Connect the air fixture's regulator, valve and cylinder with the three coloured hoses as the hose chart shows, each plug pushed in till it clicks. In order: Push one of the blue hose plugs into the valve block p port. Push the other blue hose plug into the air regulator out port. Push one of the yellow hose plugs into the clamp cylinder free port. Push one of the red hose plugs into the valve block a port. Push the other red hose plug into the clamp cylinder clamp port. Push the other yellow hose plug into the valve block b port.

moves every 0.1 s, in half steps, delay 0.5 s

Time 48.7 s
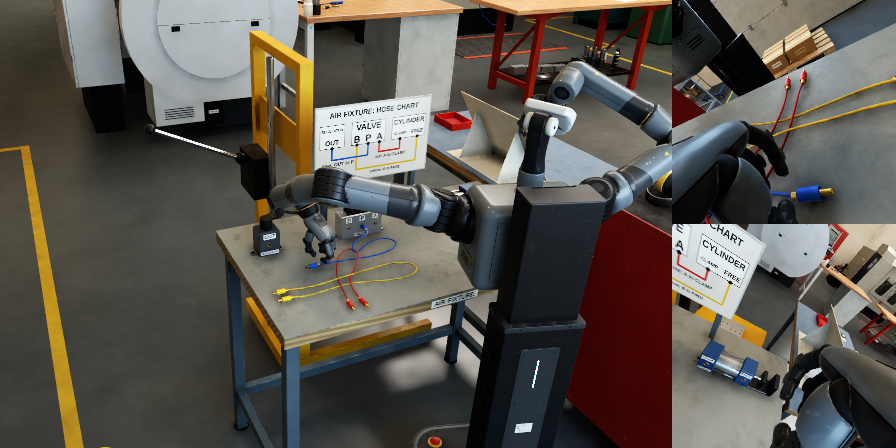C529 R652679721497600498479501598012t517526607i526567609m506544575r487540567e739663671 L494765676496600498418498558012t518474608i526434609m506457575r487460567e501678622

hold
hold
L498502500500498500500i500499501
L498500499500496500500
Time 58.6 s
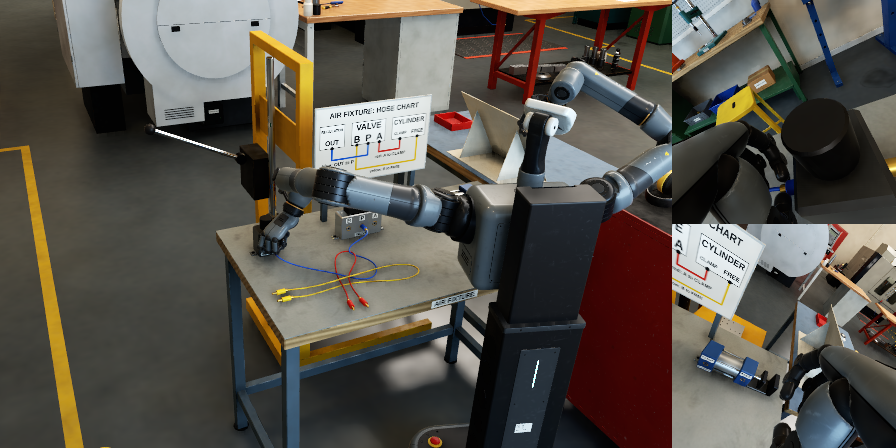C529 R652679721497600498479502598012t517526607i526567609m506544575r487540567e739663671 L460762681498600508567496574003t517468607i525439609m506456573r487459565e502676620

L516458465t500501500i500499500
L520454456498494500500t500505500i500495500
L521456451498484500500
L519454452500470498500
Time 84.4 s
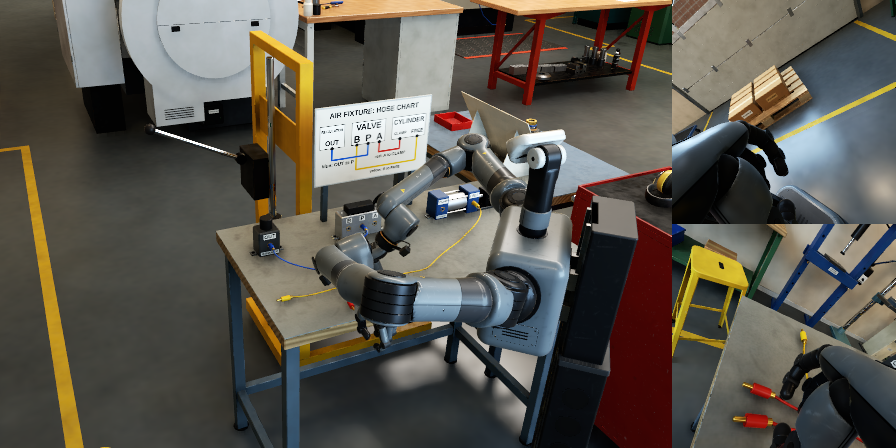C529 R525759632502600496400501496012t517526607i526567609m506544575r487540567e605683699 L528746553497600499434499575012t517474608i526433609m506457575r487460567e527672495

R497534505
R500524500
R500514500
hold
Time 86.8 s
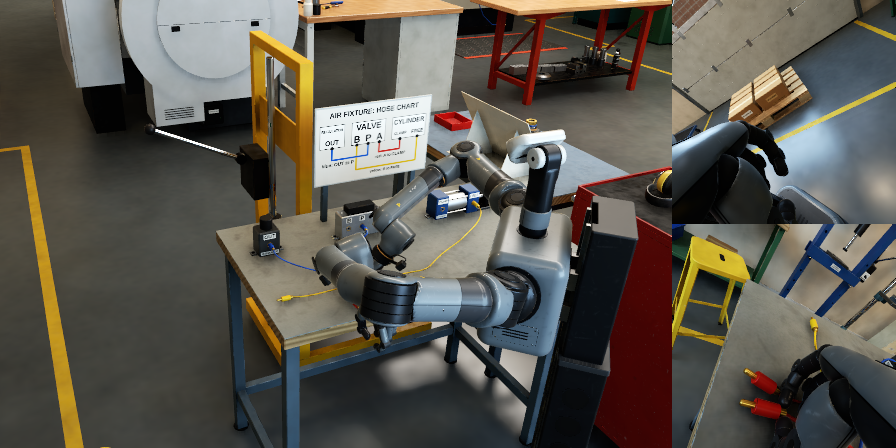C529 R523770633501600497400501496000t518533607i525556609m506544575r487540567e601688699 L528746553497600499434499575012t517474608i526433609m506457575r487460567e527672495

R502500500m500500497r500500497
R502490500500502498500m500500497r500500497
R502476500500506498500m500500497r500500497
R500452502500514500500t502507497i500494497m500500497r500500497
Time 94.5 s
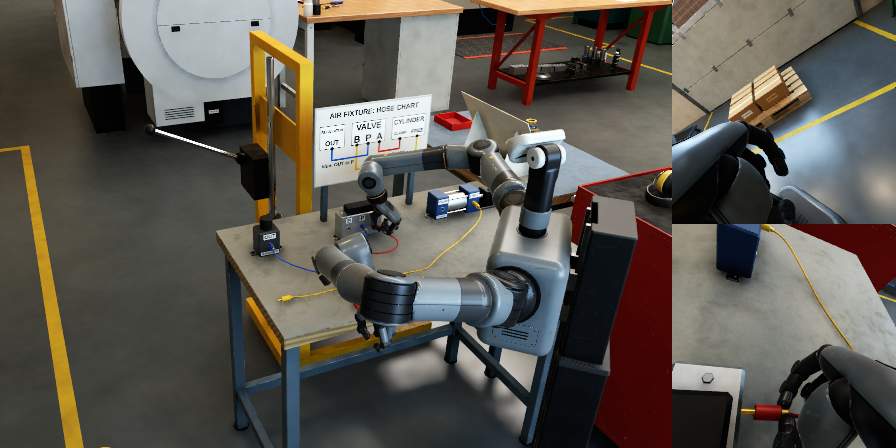C529 R543762718473595513596528496000t516536606i525554609m506545563r486543556e614688702 L528746553497600499434499575012t517474608i526433609m506457575r487460567e527672495

R496500509
hold
hold
R494500510t503508497i499489494
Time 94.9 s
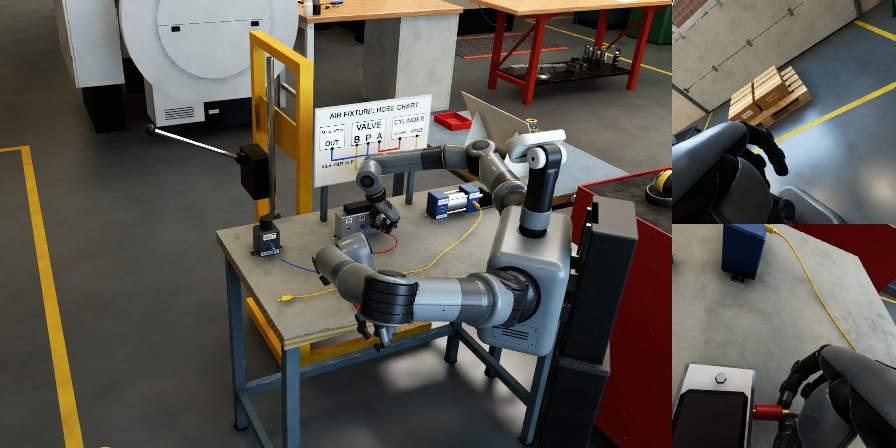C529 R543762720473595513596528496000t516536606i525554609m506545563r486543556e613688702 L528745553497600499434499575012t517474608i526433609m506457575r487460567e527672495

R491500515t503510496i499488493
R490500517
R490502519i499487492
R489502521
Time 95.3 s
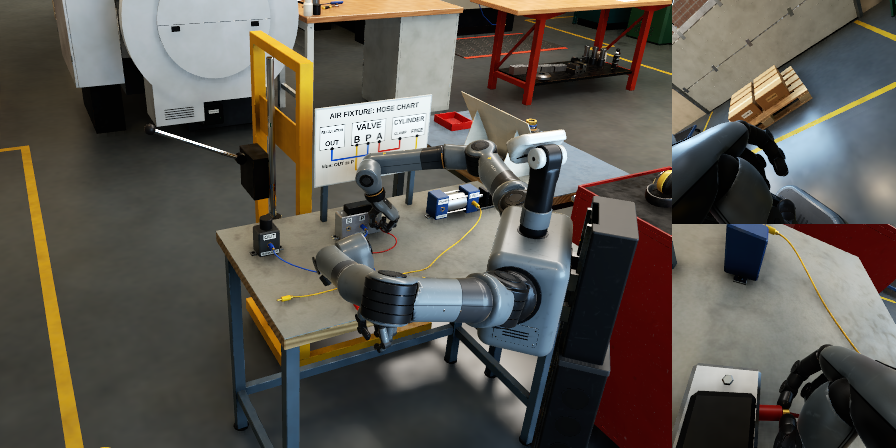C529 R542762721473595513596528496000t515537606i525554609m506545563r486543556e613689702 L528745553497600499434499575012t517474608i526433609m506457575r487460567e527672495

R488500519t504509496
hold
R489500515
hold
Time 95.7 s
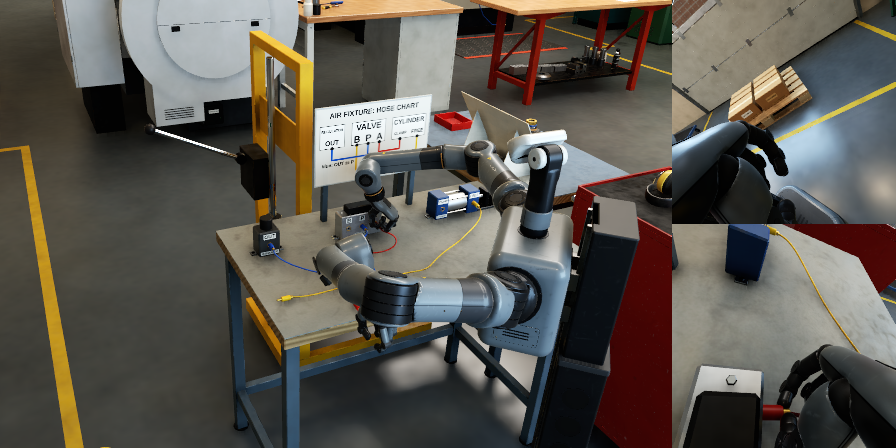C529 R542762721473596513596527496000t515538606i525555610m506545563r486543556e612689702 L528745553497600499434499575012t517474608i526433609m506457575r487460567e527672495

hold
R493500512
R494500508
R497500503
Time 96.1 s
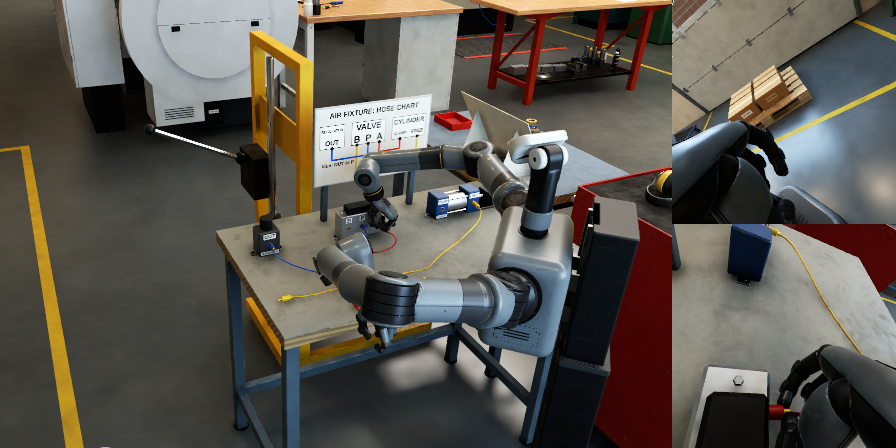C529 R542762722474596513596527495000t514539606i525556610m506545563r486543556e611689702 L528745553497600499434498575012t517474608i526433609m506457575r487460567e527672495

R500500498
R500500494
R502500491
hold
hold
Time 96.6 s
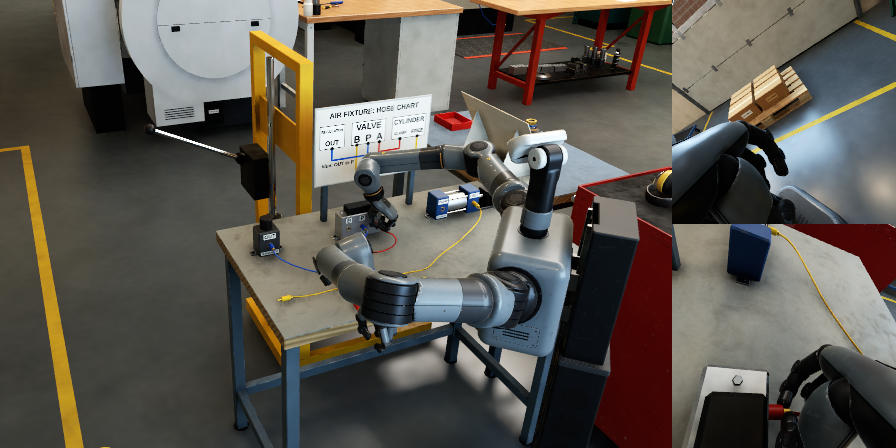C529 R542762722473595513596528495000t515539606i525555610m506545563r486543556e612689702 L528745553497600499434499575012t517474608i526433609m506457575r487460567e527672495

R500498498500500500500 B500500500
hold
hold
hold
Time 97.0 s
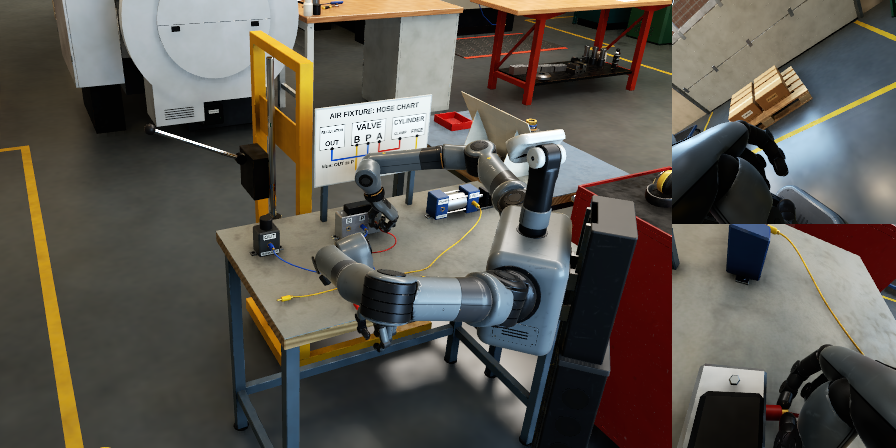C529 R542762722473595513596528495000t516538607i525554610m506545563r486543556e612689702 L528746554497600499434499575012t517474608i526433609m506457575r487460567e527672495

R500500500
hold
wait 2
Ri499487492
Rt503508496i499489493m500500501r500500501
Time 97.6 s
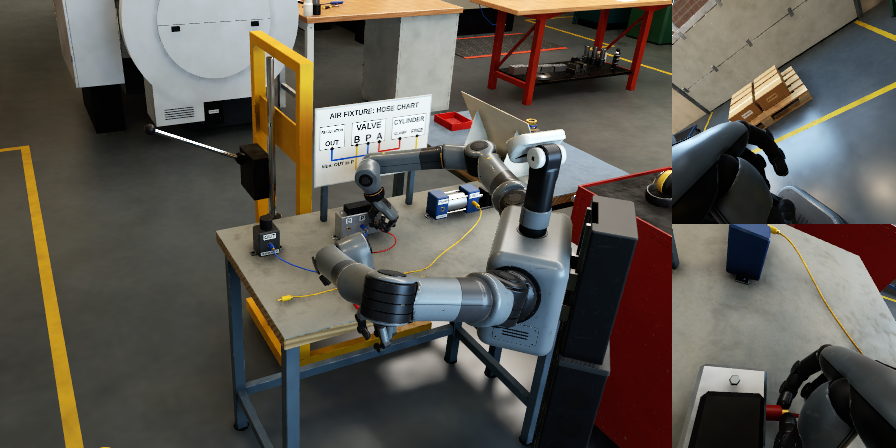C529 R542762722473595513596528495000t515538607i525554610m506545563r486543556e612689702 L528745553497600499434499575012t517474608i526433609m506457575r487460567e527672495

Rt503502499i500497497m500499505r500499505
Rt502496501i501505499m500497508r500500507
Rt502494501i501507499m500499508r500498508
Rt502494501i501507500m500501506r500498506
Rt501495500m500501504
Rt500498500i500501500
hold
R502492493t500501500i500499500
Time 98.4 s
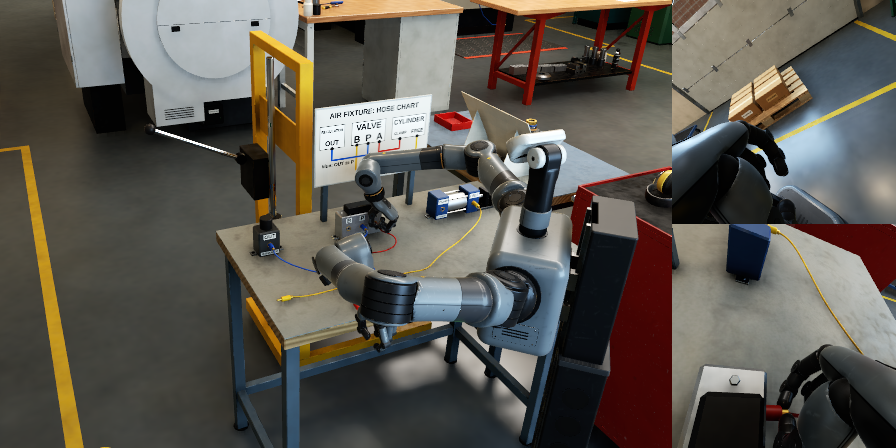C529 R542762722473595513596528495000t516536607i525556609m506543568r487542561e612689702 L528745553497600499434499575012t517474608i526433609m506457575r487460567e527672495

R504482484
R510470475
R517458463500498500500t500499500i500501500
R516458450500490498500t500495500i501505500
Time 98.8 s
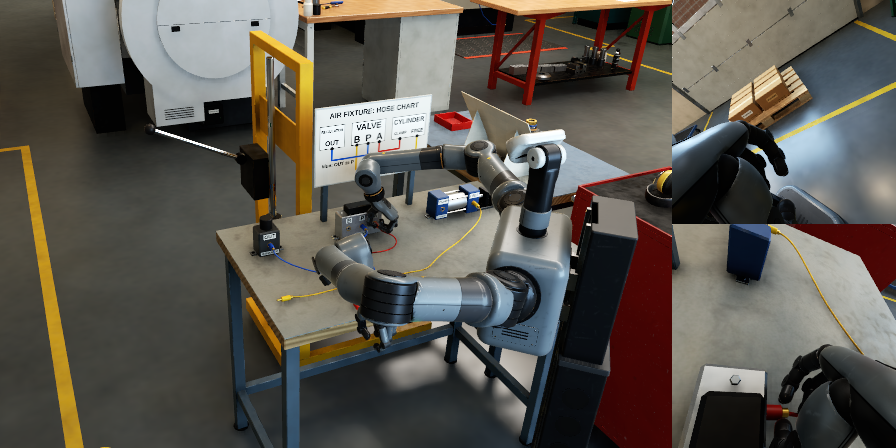C529 R542762722473595513596528496006t518530607i525562609m506544575r487540567e612689702 L528746553497600499434499575012t517474608i526433609m506457575r487460567e527672495

R512466441500478498500
R502476437499464496500
R492486438499450494500
R485492440499442494500
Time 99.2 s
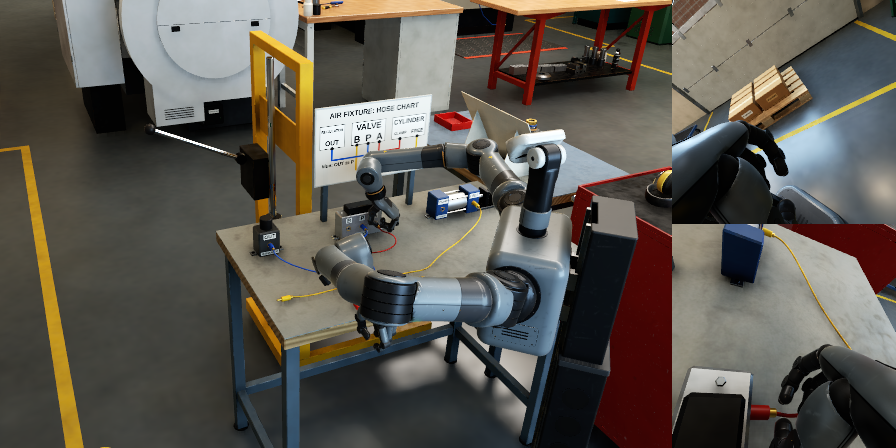C529 R543758719473595513596528496005t518531607i525562609m506543575r487540567e614687702 L528746553497600499434499575012t517474608i526433609m506457575r487460567e527672495

R482494445499440494500
R482494447500440494500
R482496447502440493500
R482496445503440495500
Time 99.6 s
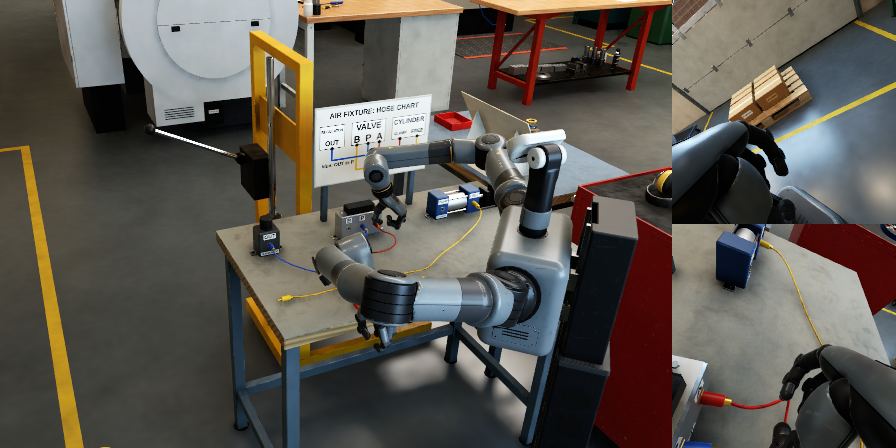C529 R546751706472596509596527512012t518526607i526566609m506543575r487540567e619683702 L528745553497600499434499575012t517474608i526433609m506457575r487460567e527672495

R480496445501440496500
R480496447503440495500e483492496
R482498445503440497500e484490496
R482498445503440497500
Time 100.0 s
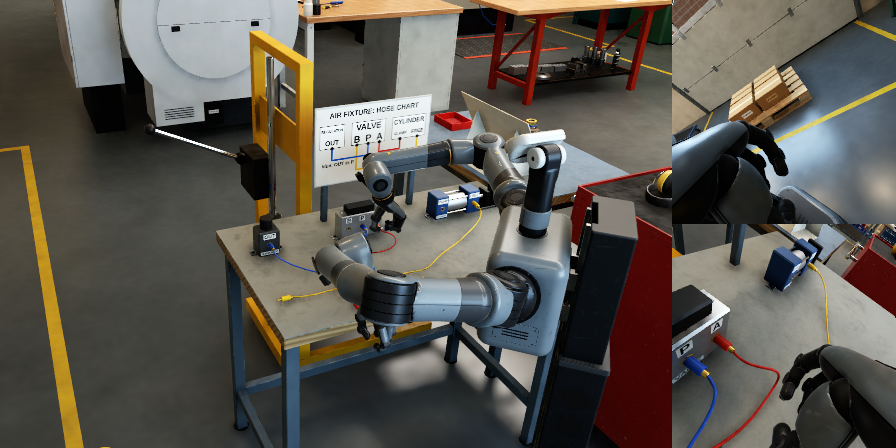C529 R542749693475597496582523553012t518526607i526567609m506543575r487540567e616683701 L528746553497600499434499575012t517474608i526433609m506457575r487460567e527672495

R482500445503440497500
R480502445504440499500
R480502445506442499500
R482502445506442499500
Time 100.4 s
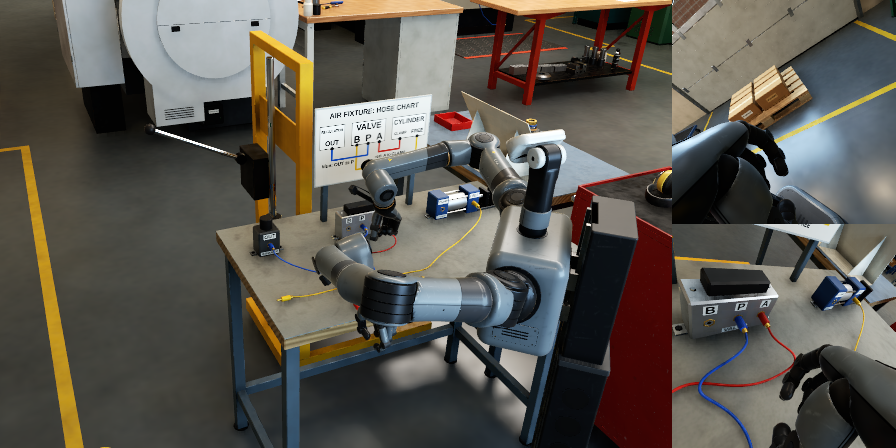C529 R538748681483598489550518585012t518526607i526567609m506543575r487540567e612682701 L528745553497600499434499575012t517474608i526433609m506457575r487460567e527672495

R481502443504440501500
R481504443504440501500
R482506445504440501500
R482506445504440501500e489496497
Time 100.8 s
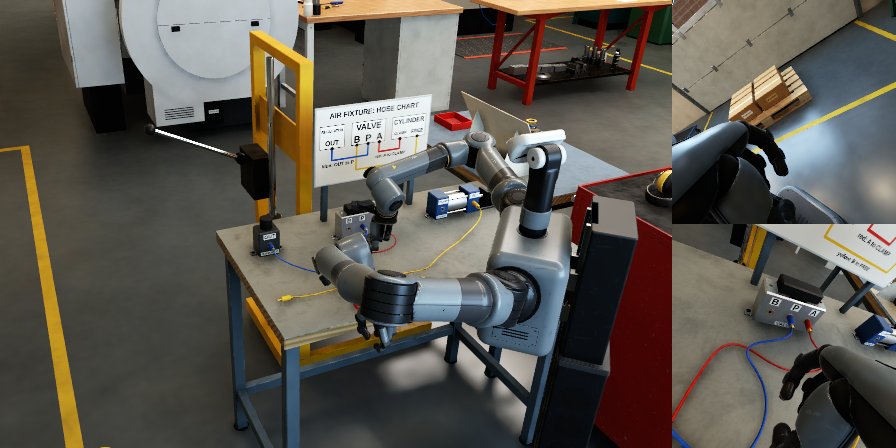C529 R534748668492599486506515599012t518526607i526567609m506543575r487540567e608681700 L528746553497600499434499575012t517474608i526433609m506457575r487460567e527672495

R483508442503440503500e488496495
R484508444503442503500
R484508444503442503500
R481510443503440505500
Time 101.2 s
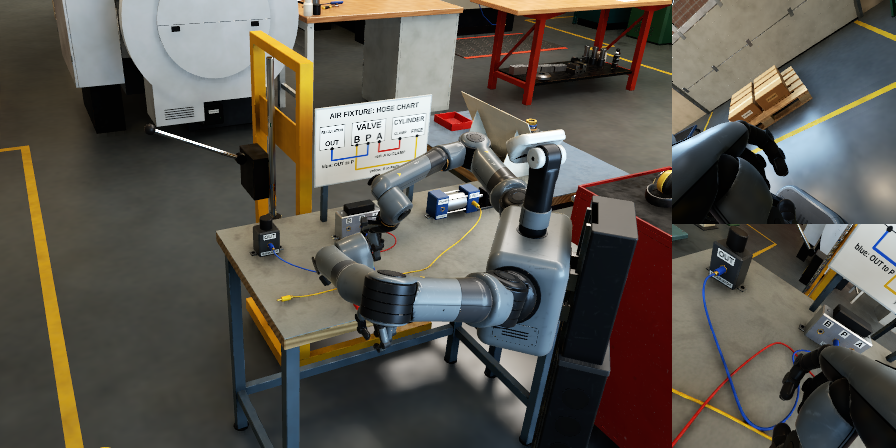C529 R530749656499599488461510592012t518526607i526567609m506543575r487540567e604682699 L528746553497600499434499575012t517474608i526433609m506457575r487460567e527672495

R482512445503440505500
R485524450501446504500
R487540458501454504500
R491542471501470504500
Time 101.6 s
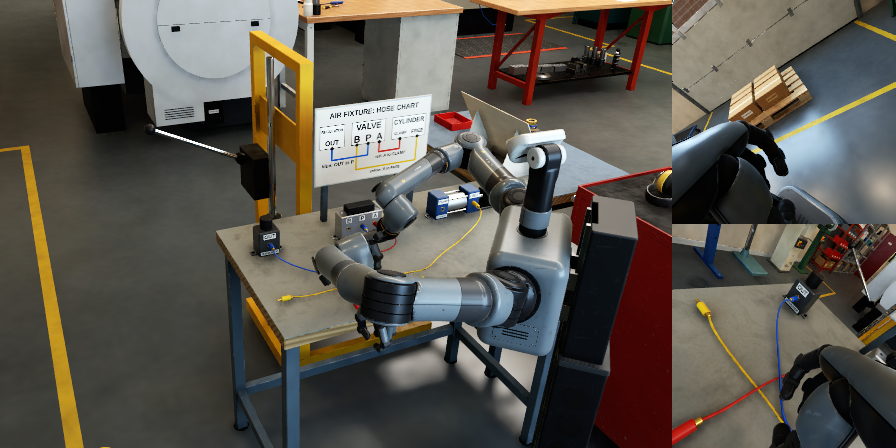C529 R526751643502600492424507565012t518526607i526567609m506544575r487540567e601681698 L528745553497600499434499575012t517474608i526433609m506457575r487460567e527672495

R497536488499488502500
R501524498
hold
hold
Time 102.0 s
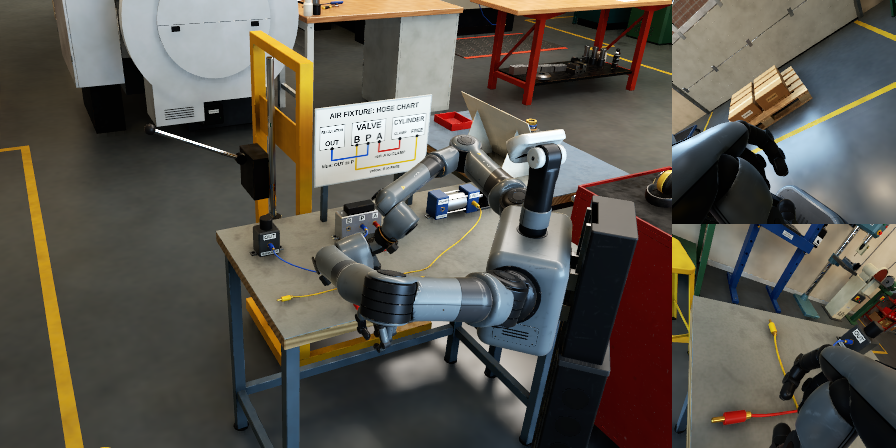C529 R523754631502600496403503525012t518526607i526567609m506544575r487540567e598684697 L528746553497600499434499575012t517474608i526433609m506457575r487460567e527672495

R499502502
R493510504500498498500
R489518507500494498500
R491530506
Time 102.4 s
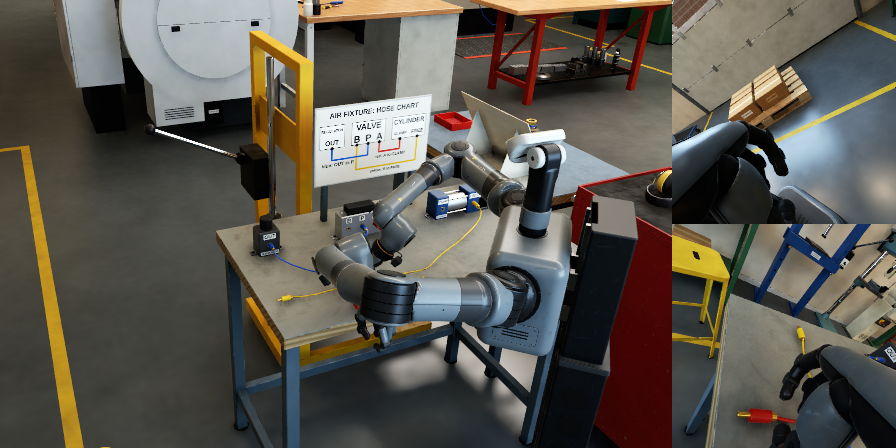C529 R522762627501600497401501511012t518526607i526567609m506544575r487540567e596688697 L528746553497600499434499575012t517474608i526433609m506457575r487460567e527672495

R493538504498498500500
R497532503
R500518500500498500500
R500508500
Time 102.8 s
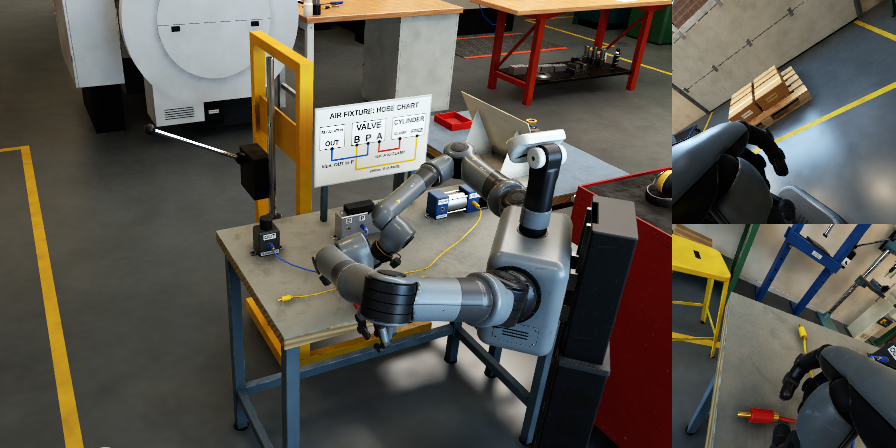C529 R521764628502600496401502510012t518526607i526567609m506544575r487540567e595688697 L528746553497600499434499575012t517474608i526433609m506457575r487460567e527672495

hold
hold
R502502500i500501501
R501500498
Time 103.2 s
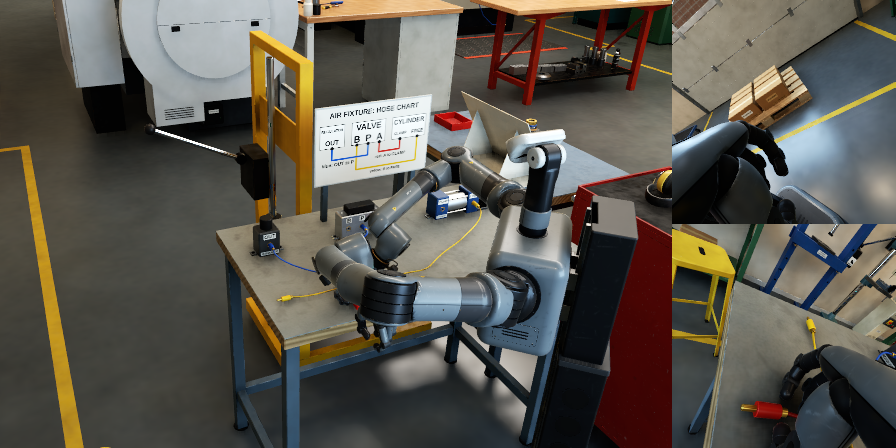C529 R519770629502600496400502508012t518526607i526566609m506544575r487540567e595692697 L528746553497600499434499575012t517474608i526433609m506457575r487460567e527672495

hold
Rt500502500i500498501
Rt500505500i500496500
Ri500495500
Ri500495500
Ri500496500
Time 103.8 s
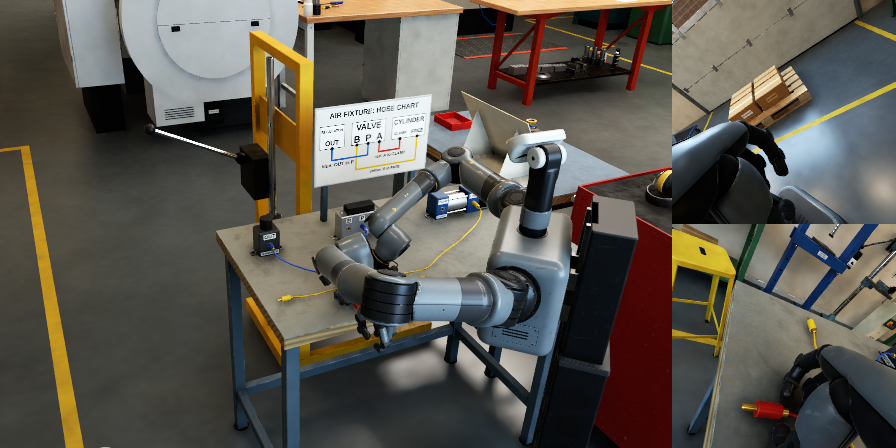C529 R519770628502600496400502508012t518526607i526566608m506544575r487540567e594692697 L528746553497600499434499575012t517474608i526433609m506457575r487460567e527672495

Rt500501500i500496500
Rt500502500i500496500
Rt500503500i500496500
Rt500504500i500498500
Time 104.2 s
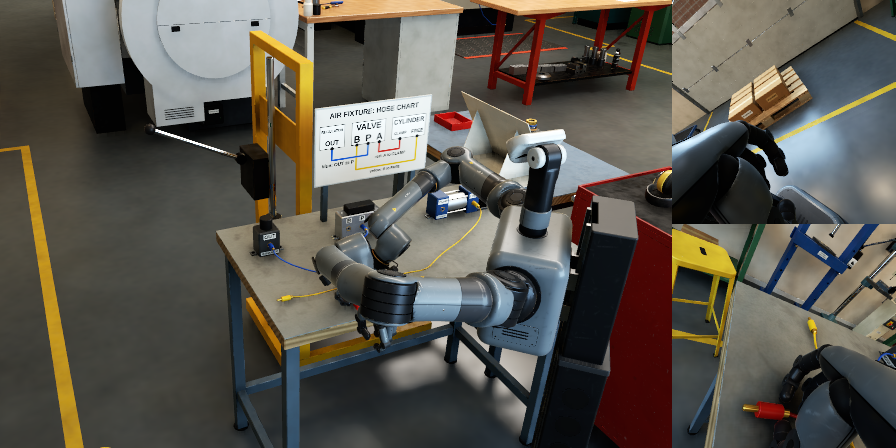C529 R519770628502600496400502508007t518530607i525563609m506544575r487540567e594692696 L528746553497600499434499575012t517474608i526433609m506457575r487460567e527672495

Rt500501499
Rt500502498i500498498m500500498r500501498
Rt501504498i500495497m500500497r500500497
R500498500t500502499i500498499m500500497r500500497
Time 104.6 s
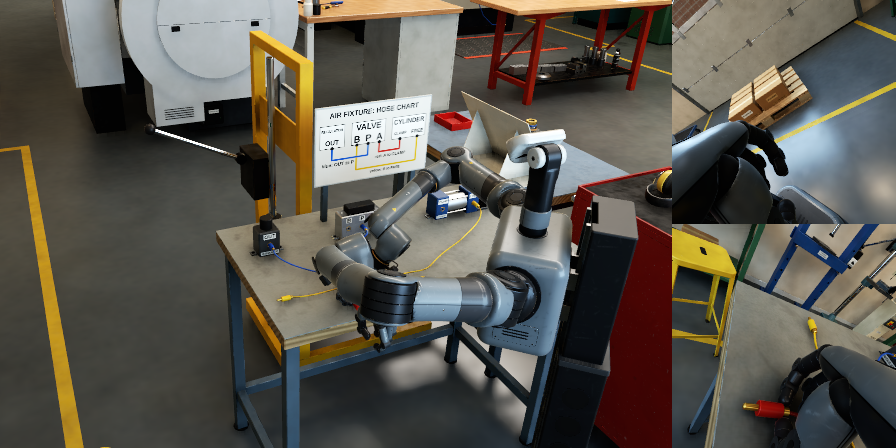C529 R519771628502600496400502508002t518532607i525558608m506544575r487540567e594692696 L528745553497600499434499575012t517474608i526433609m506457575r487460567e527672495

R500488500500502500500t500502500m500500497r500500497
R500472500500506500500m500500497r500500497
R501448504500514502500i500498500m500500497r500500497
R501430510500526500500m500500497r500501498
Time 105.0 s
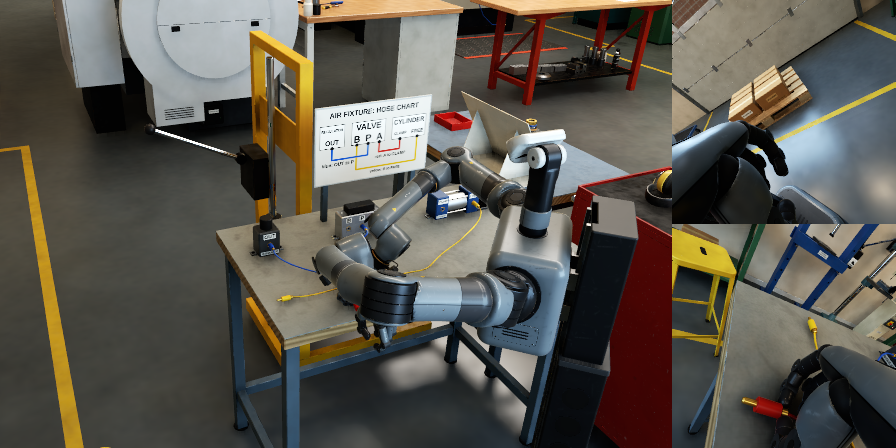C529 R519771628502600496400502508000t518534607i525556608m506544574r487540566e594692696 L528746553497600499434499575012t517474608i526433609m506457575r487460567e527672495

R501434527500542498500t501503499i500497499r500501498e503464497
R501448543500554498500i500496498m500501498
R498468550498560500500t501504499m500501498r500501498
R499484554498562500500t501505498i500496498m500500497r500501498
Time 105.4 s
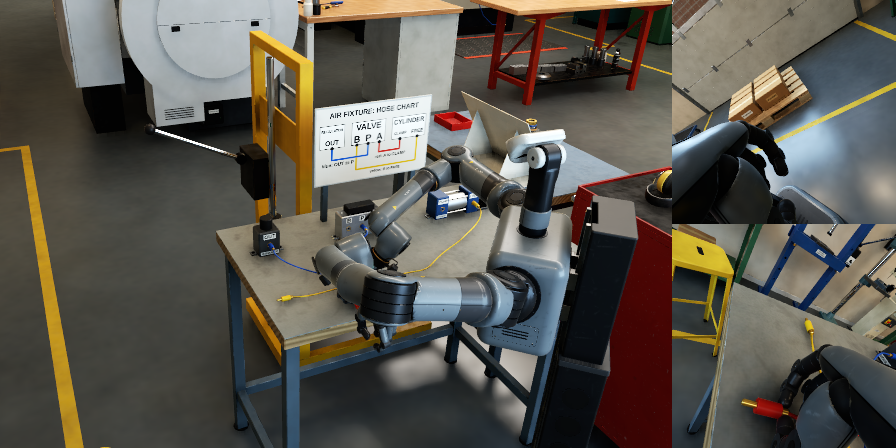C529 R519768628502600496401502510000t517534607i525555608m506544570r487540562e594691697 L528746553497600499434499575012t517474608i526433609m506457575r487460567e527672495

R500494558500562500500i500495498m500500498r500501498
R498496558500562500500t501506497i499495497m500500498
R500496556498562500500t501506498
R500496556498562500500t501507498i499494497
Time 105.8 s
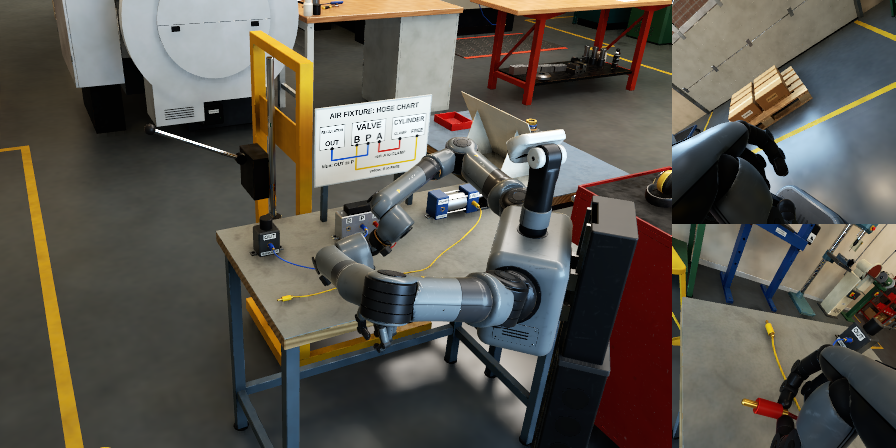C529 R520754634501600495408503539000t517534607i525555608m506544567r487541559e596684696 L528746553497600499434499575012t517474608i526433609m506457575r487460567e527672495

R500496558500562500500
R500496558500562500500
R500496556500562500500
R502496555500560500500
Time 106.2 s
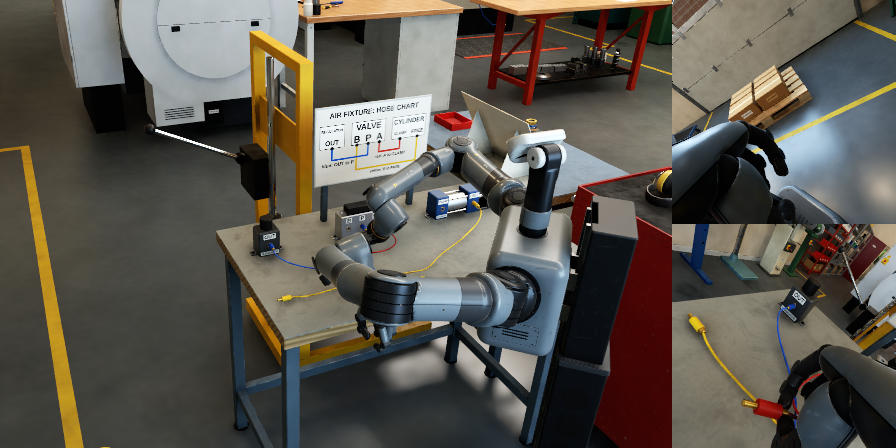C529 R519751646497600494436503577000t517535607i525554608m506544564r486543557e595684696 L528745553497600499434499575012t517474608i526433609m506457575r487460567e527672495

R505496559500560502500
R509496560500562502500e498498499
R515498560500560502500e502488500
R524498562500560502500e508478500
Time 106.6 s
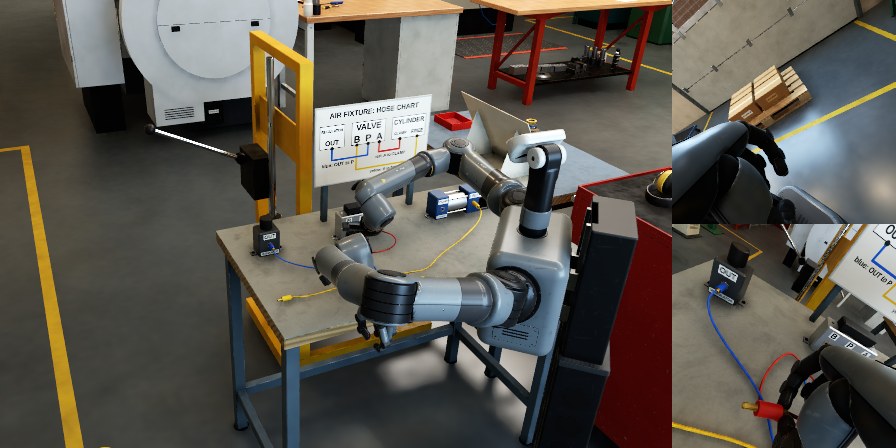C529 R519750659493600495479504598000t516536607i525554608m506544564r486543557e593685695 L528746553497600499434499575012t517474608i526433609m506457575r487460567e527672495

R536498567500562502500e520480505
R545498571501560504500e532492512
R561502577501560504500e546502519
R576506579501558504500e561500521
